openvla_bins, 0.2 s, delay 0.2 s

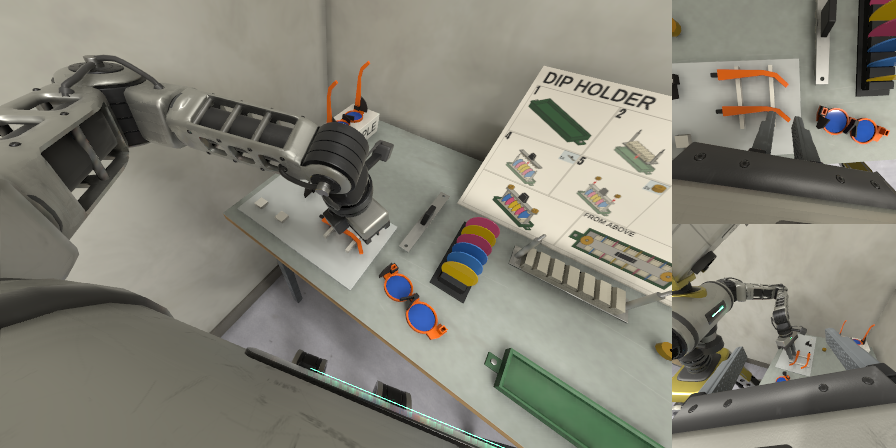R 309 -66 114, -92 -14 35, 27 -89 36, 110. L 49 9 453, 23 38 89, 60 66 -44, 24. Base. Head 19 54. Camera 462, 0 -58 -81

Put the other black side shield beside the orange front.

128 128 128 128 128 128 255 104 102 142 130 120 117 55 128 128 128 128 128
